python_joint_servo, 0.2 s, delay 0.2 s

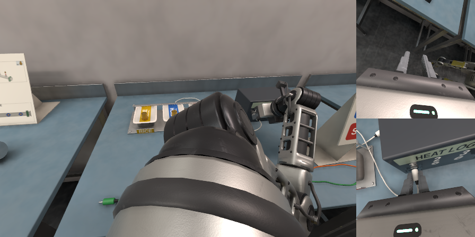R joints -40 5 119 105 -123 88 -24, -162 -633 52, 20 -60 -77, -95 -32 0, 14. L joints 62 39 -41 66 -87 89 -43, 570 222 105, 12 -63 -77, -89 -41 20, 32. Torso joints 416. Base. Head -77 38. Camera 59 -84 422, 17 -77 -61, -98 -22 0
right.servo_j([-0.690, 0.086, 2.077, 1.825, -2.145, 1.528, -0.423])
right.gripper.move(0.014)
left.servo_j([1.088, 0.679, -0.716, 1.157, -1.520, 1.547, -0.756])
left.gripper.move(0.032)
torso.move(0.416)
base.move(0.000, 0.000, 0.000)
head.move(-1.348, 0.661)

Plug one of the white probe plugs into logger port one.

right.servo_j([-0.690, 0.114, 2.059, 1.799, -2.159, 1.508, -0.418])
right.gripper.move(0.000)
left.servo_j([1.090, 0.677, -0.717, 1.157, -1.522, 1.547, -0.754])
